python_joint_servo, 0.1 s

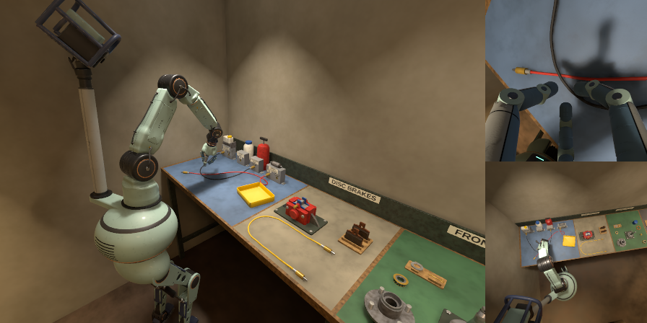R joints 12 23 112 39 43 59, 454 3 946, 10 39 -91, -17 -90 -40, 25, tips 0 -21 147, 17 10 146, -18 10 146. Torso joints 281. Base. Camera -609 -787 1534, 82 41 -41, 45 -89 0
arm.servo_j([0.211, 0.409, 1.959, 0.681, 0.749, 1.026])
arm.gripper.move(0.025)
arm.move_thumb(0.000, -0.021, 0.147)
arm.move_index(0.017, 0.010, 0.146)
arm.move_middle(-0.018, 0.010, 0.146)
torso.move(0.281)
base.move(0.000, 0.000, 0.000)

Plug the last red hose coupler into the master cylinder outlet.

arm.servo_j([0.196, 0.522, 1.876, 0.763, 0.957, 0.787])
arm.move_thumb(0.000, -0.020, 0.146)
arm.move_middle(-0.019, 0.010, 0.146)
